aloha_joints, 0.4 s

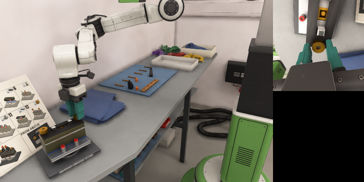R joints -24 78 -100 106 76 -84 42, 500 492 1002, -1 0 -100, 100 0 -1, 33. Torso joints 551. Base. Camera -36 934 1397, 47 -78 -42, -86 -50 -3
[-0.422, 1.369, -1.746, 1.853, 1.332, -1.458, 0.736, 0.35, 0.551, 0.000, 0.000, 0.000]

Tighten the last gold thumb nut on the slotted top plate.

[-0.423, 1.357, -1.750, 1.845, 1.318, -1.456, 0.876, 0.35, 0.551, 0.000, 0.000, 0.000]
